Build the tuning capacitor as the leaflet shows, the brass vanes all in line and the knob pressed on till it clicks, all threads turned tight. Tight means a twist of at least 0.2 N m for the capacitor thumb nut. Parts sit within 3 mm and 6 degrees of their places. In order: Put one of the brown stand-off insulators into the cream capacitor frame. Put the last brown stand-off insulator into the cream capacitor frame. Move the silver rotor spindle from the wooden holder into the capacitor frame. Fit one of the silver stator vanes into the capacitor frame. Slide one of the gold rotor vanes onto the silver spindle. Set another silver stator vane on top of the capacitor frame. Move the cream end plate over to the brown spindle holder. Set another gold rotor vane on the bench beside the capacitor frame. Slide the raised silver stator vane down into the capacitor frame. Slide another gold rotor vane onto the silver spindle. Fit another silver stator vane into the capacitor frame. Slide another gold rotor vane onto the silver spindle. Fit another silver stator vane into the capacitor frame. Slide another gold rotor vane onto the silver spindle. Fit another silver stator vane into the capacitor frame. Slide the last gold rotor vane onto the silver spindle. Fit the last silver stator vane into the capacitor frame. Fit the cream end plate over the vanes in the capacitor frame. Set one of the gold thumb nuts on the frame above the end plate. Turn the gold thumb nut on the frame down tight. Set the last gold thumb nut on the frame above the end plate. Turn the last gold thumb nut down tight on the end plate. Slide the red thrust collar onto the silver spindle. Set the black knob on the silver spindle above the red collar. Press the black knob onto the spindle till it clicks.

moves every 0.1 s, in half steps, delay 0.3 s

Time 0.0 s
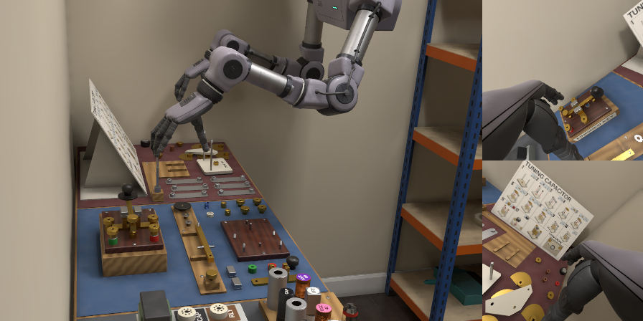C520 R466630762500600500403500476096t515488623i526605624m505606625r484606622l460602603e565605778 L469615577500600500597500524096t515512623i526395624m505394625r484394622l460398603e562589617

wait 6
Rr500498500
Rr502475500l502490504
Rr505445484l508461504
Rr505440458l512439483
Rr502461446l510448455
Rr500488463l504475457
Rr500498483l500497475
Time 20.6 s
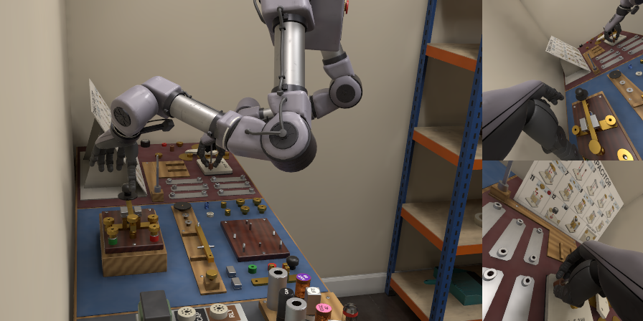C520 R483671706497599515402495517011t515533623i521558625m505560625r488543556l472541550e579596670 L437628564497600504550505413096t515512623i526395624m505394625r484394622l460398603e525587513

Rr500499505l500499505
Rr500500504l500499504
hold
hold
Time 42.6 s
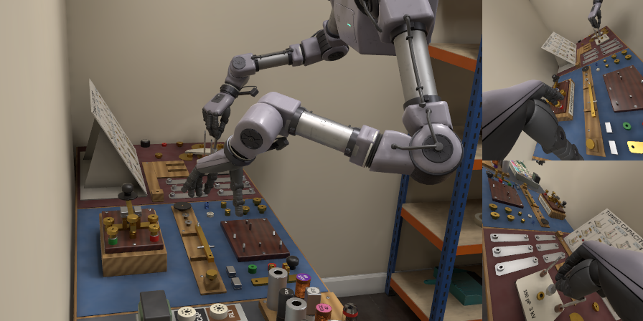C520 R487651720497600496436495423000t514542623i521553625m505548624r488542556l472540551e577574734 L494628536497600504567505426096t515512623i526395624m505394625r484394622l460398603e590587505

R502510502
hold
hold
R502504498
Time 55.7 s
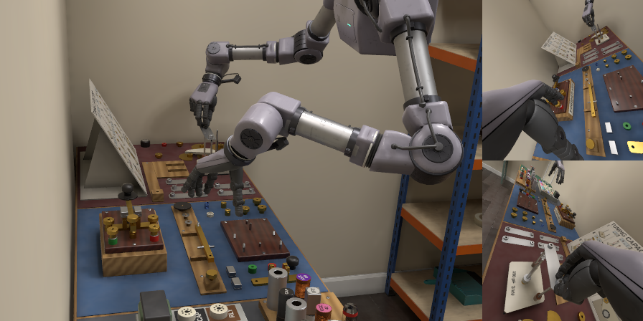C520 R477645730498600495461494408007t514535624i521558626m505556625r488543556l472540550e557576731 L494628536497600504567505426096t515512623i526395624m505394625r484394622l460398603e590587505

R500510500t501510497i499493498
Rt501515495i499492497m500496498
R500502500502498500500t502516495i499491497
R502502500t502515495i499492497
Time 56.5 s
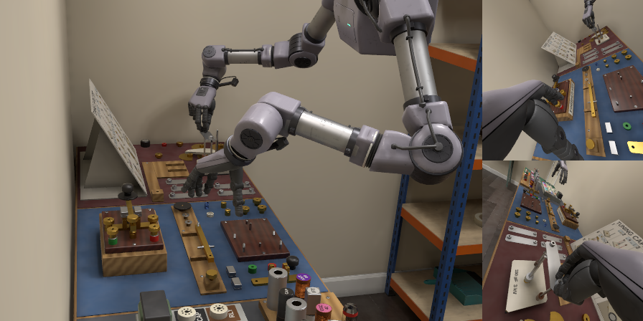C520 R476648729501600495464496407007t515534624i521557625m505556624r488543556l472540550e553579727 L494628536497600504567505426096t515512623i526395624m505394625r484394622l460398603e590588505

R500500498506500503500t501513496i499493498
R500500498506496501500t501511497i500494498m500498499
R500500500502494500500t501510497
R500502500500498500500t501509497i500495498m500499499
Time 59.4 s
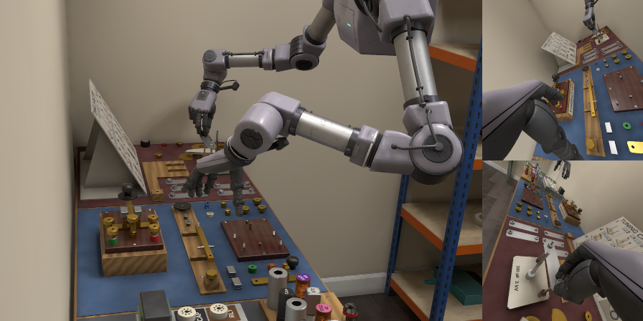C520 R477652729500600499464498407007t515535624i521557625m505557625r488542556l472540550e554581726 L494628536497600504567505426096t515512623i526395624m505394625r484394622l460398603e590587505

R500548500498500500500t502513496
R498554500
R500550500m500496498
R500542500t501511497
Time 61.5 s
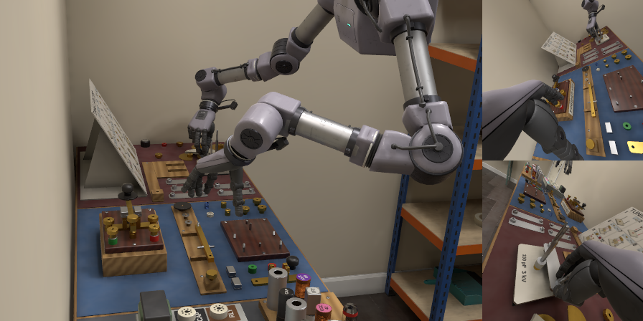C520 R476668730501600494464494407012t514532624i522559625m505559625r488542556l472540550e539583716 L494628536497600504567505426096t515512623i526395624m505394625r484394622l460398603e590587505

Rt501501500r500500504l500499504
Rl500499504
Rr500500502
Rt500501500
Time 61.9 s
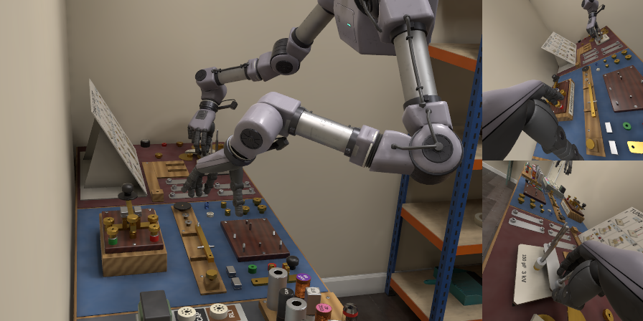C520 R476668730501600494464494407024t514526624i522566625m505566625r489540562l473539555e539583716 L494628536497600504567505426096t515512623i526395624m505394625r484394622l460398603e590587505

hold
hold
R500472500t500496500i500504500m500504500
R500442502t500492500i501508500m500508500
R502418504t500489500i501510500m500510500
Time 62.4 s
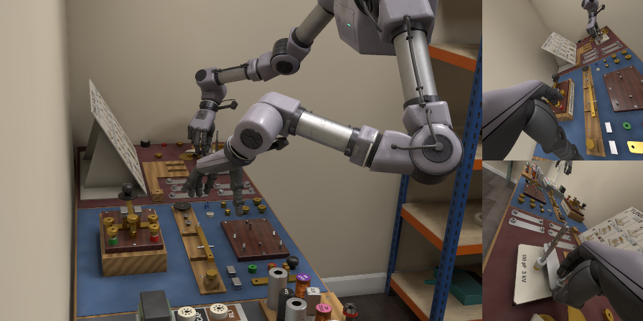C520 R477668730501600494464494407023t515528624i522566625m505566625r489540566l473538559e539583716 L494628536497600504567505426096t515512623i526395624m505394625r484394622l460398603e590587505

R500406504498502500500t500490500i501510500m500510500
R505410518498514500500t500493500
R511432535498528500500
R517476555500540500500
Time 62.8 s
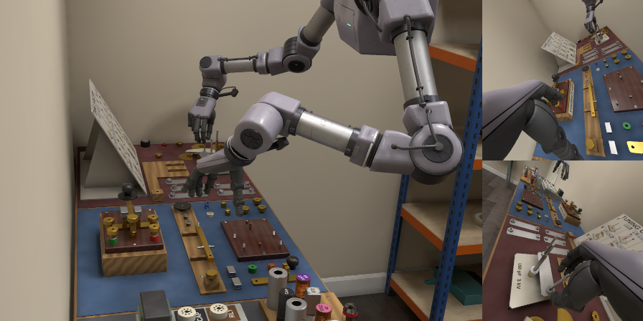C520 R476654730501600494464495407040t515519624i523575625m505575625r489540566l473538559e548582722 L494628536497600504567505426096t515512623i526395624m505394625r484394622l460398603e590587505

R520520569500550502500
R522540572500556502500
R522542574500556502500
R520544573502554502500
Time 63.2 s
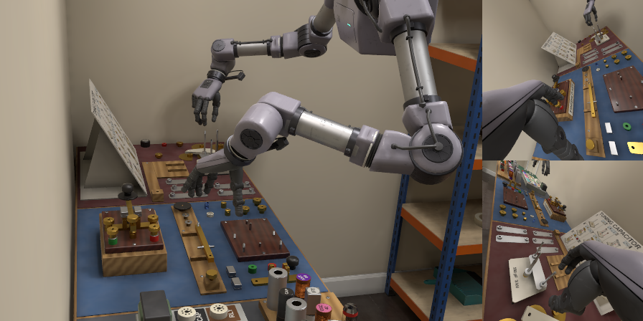C520 R479644739499600494443495418050t515514624i523579625m505579625r489540566l473538559e560572735 L494628536497600504567505426096t515512623i526395624m505394625r484394622l460398603e590587504

R518544573502554502500
R520544573502554502500
R520544573502554500500
R520544575504554500500
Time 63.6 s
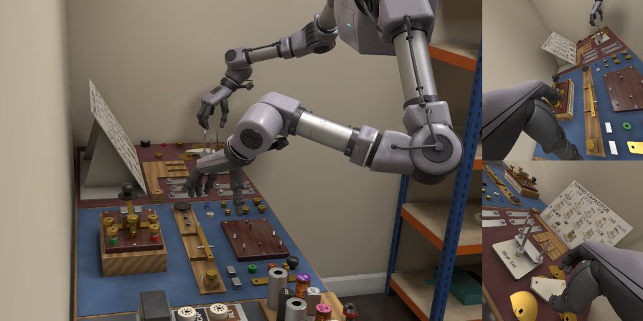C520 R483653755496600495414494449050t515514624i523579625m505579625r489540566l473538559e567569738 L494628536497600504567505426096t515512623i526395624m505394625r484394622l460398603e590587504

R518544571504552500500
R515536557502544500500
R511528541502534500500
R506516524
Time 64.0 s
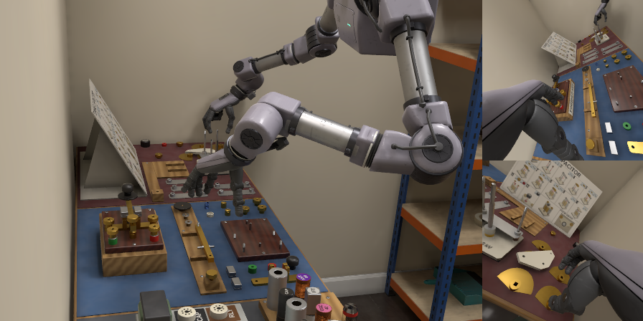C520 R488663771495600498401495487050t515514624i523579625m505579625r489540566l473538559e568572736 L494628536497600504567505426096t515512623i526395624m505394625r484394622l460398603e590587505

R503506508502504500500
R500502502
hold
hold
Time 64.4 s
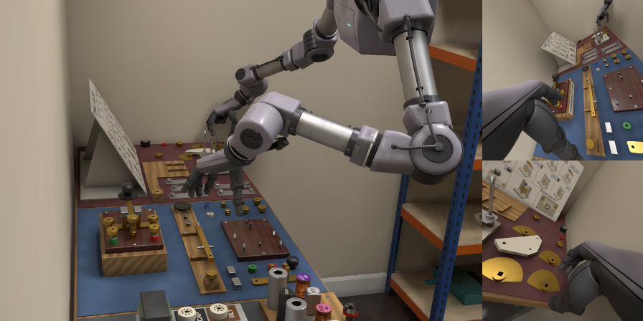C520 R490667779495600499400495507050t515514624i523579625m505579625r489540566l473538559e565575733 L494628536497600504567505426096t515512623i526395624m505394625r484394622l460398603e590587505

hold
R499520488t500503500i500498500m500499500
R500538476t500506500i500495500m500496500
R500546478t500510500i499492500m500492500
R499542492t500511500i499490500m500490500
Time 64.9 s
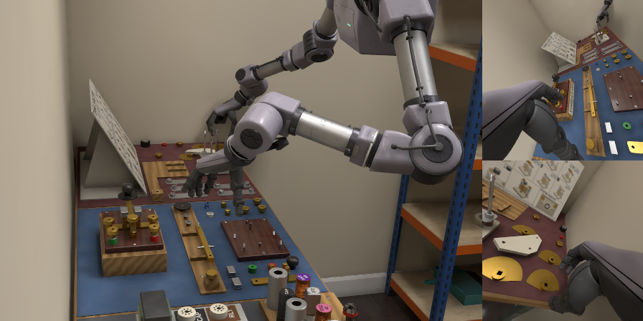C520 R490668779495600500400495507050t515514624i523579625m505579625r489540566l473538559e565575733 L494628536497600504567505426096t515512623i526395624m505394625r484394622l460398603e590588505

R498524498t500511500i499489500m500489500
Rt500510500i499489500m500489500
Rt500501500i500499500m500499500
Rt501511497i500495499m500496499r500500498l500500499
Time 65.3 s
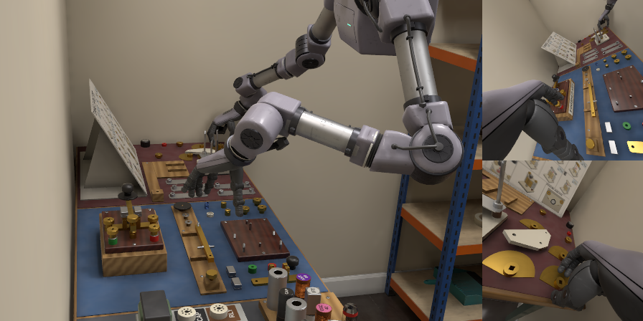C520 R490677775494600500400494507031t515524624i523570625m505571625r489540566l473538559e559580728 L494628536497600504567505426096t515512623i526395624m505394625r484394622l460398603e590588505

Rt502521493i499490497m500491497r500500497l500500497
Rt503528489i499485495m500486495
Rr500500497
Rt503524490i499487495r500500497l500500498
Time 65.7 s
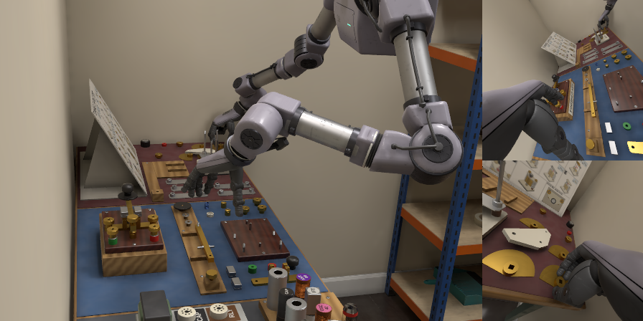C520 R490677775495600500400495507017t516532624i522563625m505564624r489540565l473538559e557580728 L494628536497600504567505426096t515512623i526395624m505394625r484394622l460398603e590588505

R500502500l500500498
Rr500500497l500500498
Ri499487496l500501498
R502498500
R502478500502502500500r500501498l500501498
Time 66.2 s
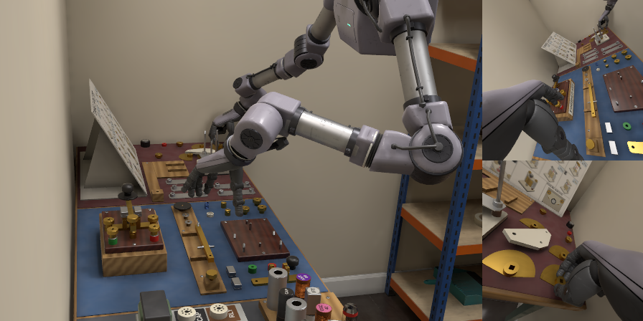C520 R490677775495600500400495507011t515535623i522561625m505561624r489540561l473538556e557580727 L494628536497600504567505426096t515512623i526395624m505394625r484394622l460398603e590587505

R500452498502504498500
R499432490500508496500
R496424480498512494500i499486495r500501498l500501499
R495428466497520490500
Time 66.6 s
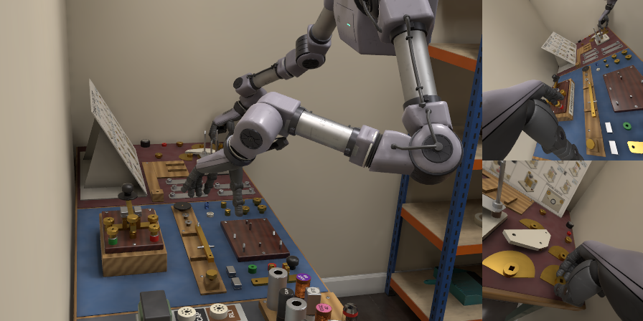C520 R490675775495600500400495508011t515535623i522562625m505561624r488541558l473539553e561579728 L494628536497600504567505426096t515512623i526395624m505394625r484394622l460398603e590588505

R494438456495526486500
R492446451495532484500
R491452439492540479500
R492460424490550477500
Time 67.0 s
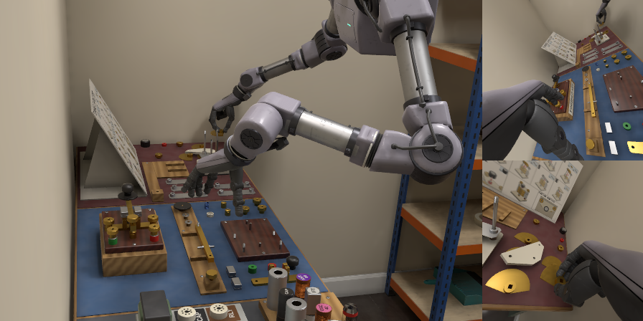C520 R490660771501600500401501517011t515535623i522562625m505561624r488542556l472540552e577573735 L494628536497600504567505426096t515512623i526395624m505394625r484394622l460398603e590587504

R493462414490558481500
R495466410493562491500
R497468410502560502500
R500470406511560511500
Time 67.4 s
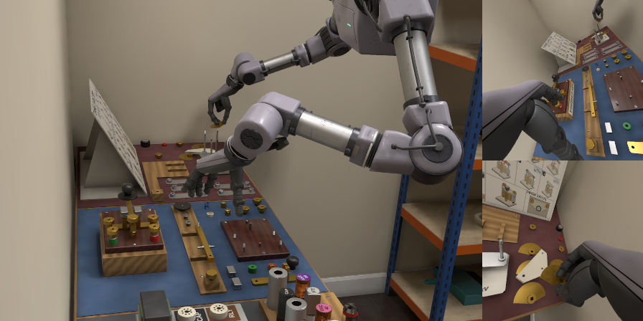C520 R489649757515599493412516544011t515535623i522562625m505561624r488542556l472540551e580571736 L494628536497600504567505426096t515512623i526395624m505394625r484394622l460398603e590588505

R500474404519560514500
R498480406525558516500
R498492422523546512500
R498508448514528505500
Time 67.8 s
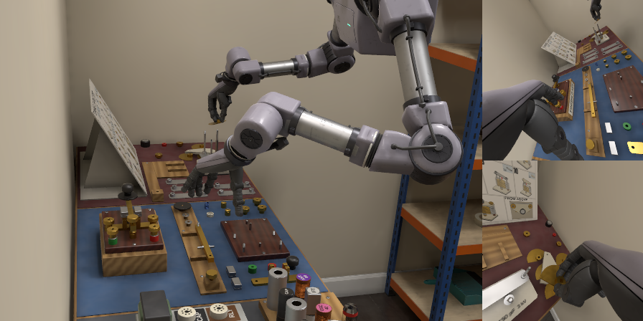C520 R488642740511599488436517575011t515535623i522562625m505561624r488542556l472540551e581585723 L494628536497600504567505426096t515512623i526395624m505394625r484394622l460398603e590588505

R498512472508516499500
R499510486504508500500
R499506492
hold
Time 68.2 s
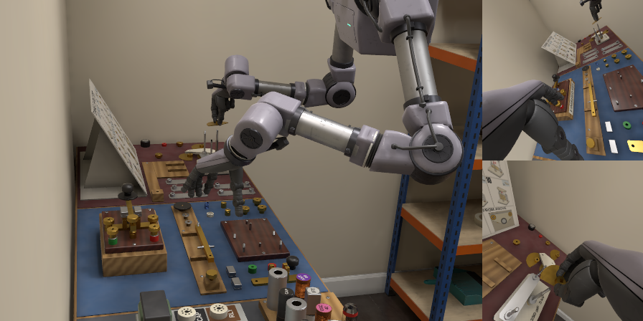C520 R487639722498600503470496595011t515535623i522562625m505561624r488542556l472540551e578602692 L494628536497600504567505426096t515512623i526395624m505394625r484394622l460398603e590588505

hold
hold
hold
hold
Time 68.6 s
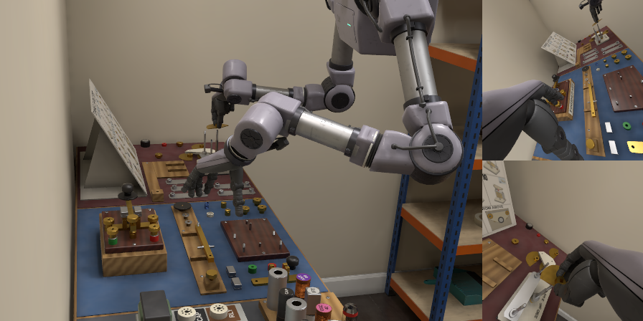C520 R487641720498600505473494596011t515535623i522562625m505561624r488542556l472540551e576603687 L494628536497600504567505426096t515512623i526395624m505394625r484394622l460398603e590588505

hold
R498504498498500504500
R496508496499498508500
R498512496
R500514498500498504500
R500510500
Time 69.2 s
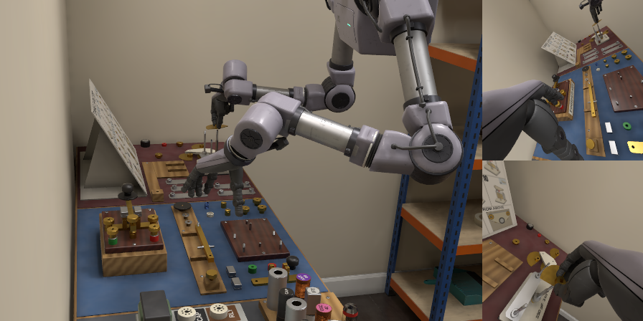C520 R487641720497600505473495596011t515535623i522562625m505561624r488542556l472540551e577603687 L494628536497600504567505426096t515512623i526395624m505394625r484394622l460398603e590587505

R502506500500500500500
Rt504522491r500501500
hold
R498500500
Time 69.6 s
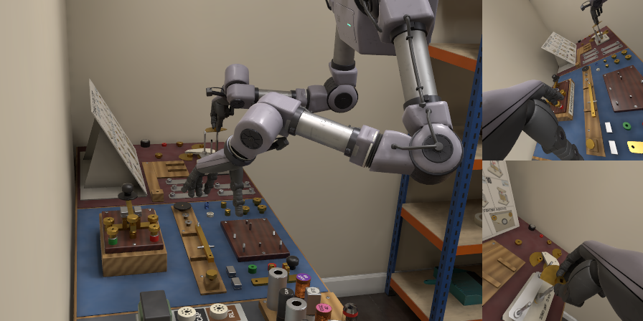C520 R487644719494600505472494596011t515535623i522562625m505561624r488542556l472540551e579603686 L494628536497600504567505426096t515512623i526395624m505394625r484394622l460398603e590587505

R500512500
R500524500
R500530500
R500530500
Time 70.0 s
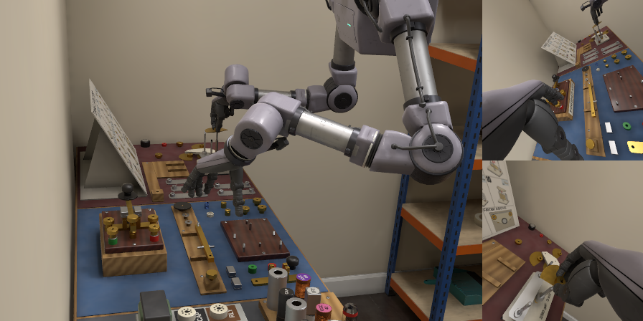C520 R487644719494600505472494596011t516535623i522562625m505561624r488543556l472540551e578603686 L494628536497600504567505426096t515512623i526395624m505394625r484394622l460398603e590587505

R500524500
R500518500500498500500
R500510502500482500500
R500502502500462500500
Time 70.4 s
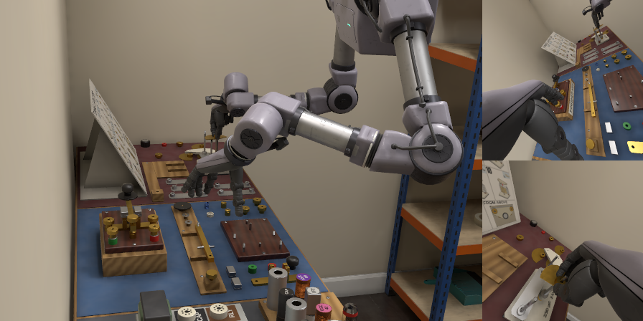C520 R487650719494600505472494596011t516535623i522562625m505561624r488543556l472540551e578604685 L494628536497600504567505426096t515512623i526395624m505394625r484394622l460398603e590587505

R502500502500450500500
R502500502500442500500t502522491i499485494
R502500502500440502500
R502498502498440502500
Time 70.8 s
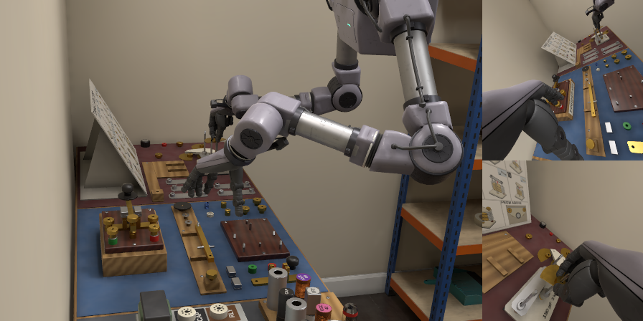C520 R487653719494600503455494589011t516535623i522562625m505561624r488543556l472540551e582603687 L494628536497600504567505426096t515512623i526395624m505394625r484394622l460398603e590587505

R502500502498440500500
R500500502500440500500
R500500502500440500500
R502498502498442500500
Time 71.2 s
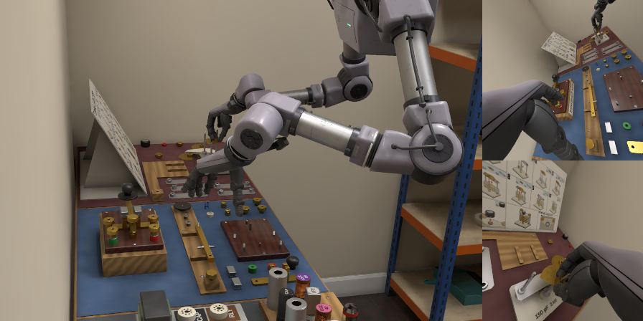C520 R487653719492600501424494565011t516535623i522561625m505561624r488543556l472540551e591597699 L494628536497600504567505426096t515512623i526395624m505394625r484394622l460398603e590587505

R500498502498446500500
R500498502500456500500
R500500500500474500500
R500500500
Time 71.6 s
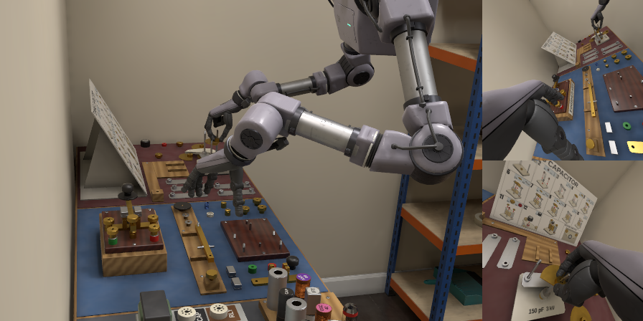C520 R488653720493600497402494520011t516535623i522561625m505561624r488543556l472540551e594589713 L494628536497600504567505426096t515512623i526395624m505394625r484394622l460398603e590587504

R500500500
hold
R500502502
R500522502500496500500
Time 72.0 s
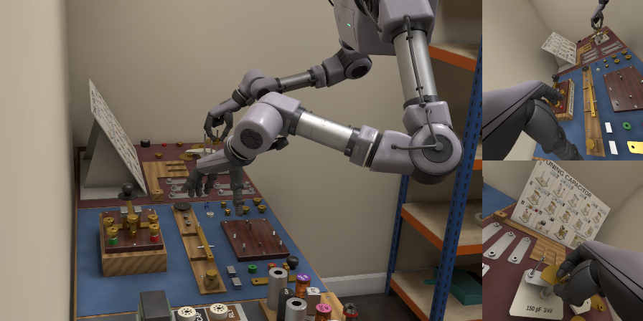C520 R487653720494600496400494504011t516535623i522561625m505561624r488543556l472540551e593584720 L494628536497600504567505426096t515512623i526395624m505394625r484394622l460398603e590587505

R500544500500494500500
R500554498498494500500
R500552498500494500500
R500538500
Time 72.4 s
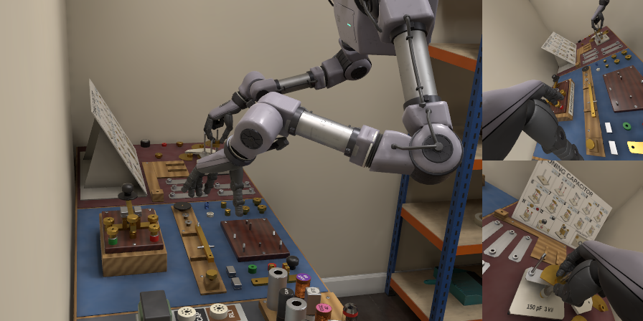C520 R488657720494600496400494502011t516535623i522561625m505561624r488543556l472540551e593585719 L494628536497600504567505426096t515512623i526395624m505394625r484394622l460398603e590587505

R500522500
hold
hold
hold
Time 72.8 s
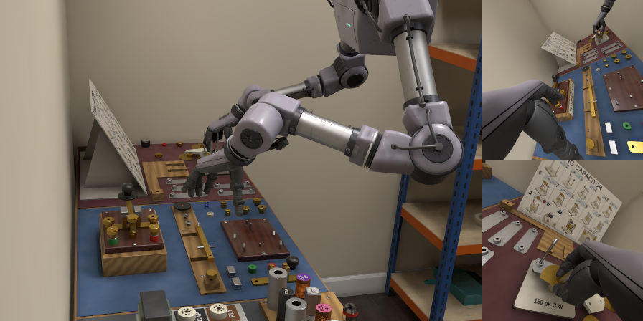C520 R487666720494600495400494499011t516535623i522561625m505561624r488543556l472540551e590590713 L494628536497600504567505426096t515512623i526395624m505394625r484394622l460398603e590588505

Rt501517494i499490496m500493497
Rt500506498i500496499m500498499
Rt500499500i500501500m500501500
R500500500
Ri500501500m500501500
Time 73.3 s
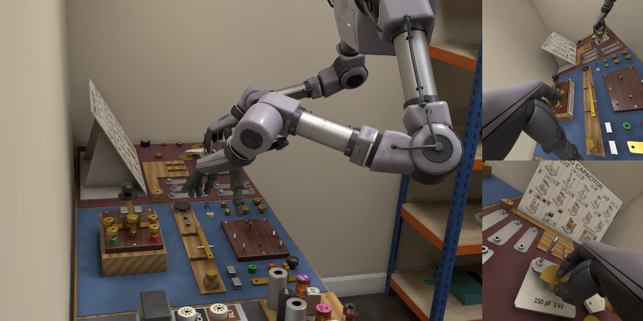C520 R487667720494600496400494499012t516534623i522561625m505561624r488543556l472540551e589591712 L494628536497600504567505426096t515512623i526395624m505394625r484394622l460398603e590588505

Rt501500500i500501500m500501500
Rt500498500i500503500m500503500
Rt500494500i501505500m500506500r500499503l500499502
Rt499492500r500499505l500499504
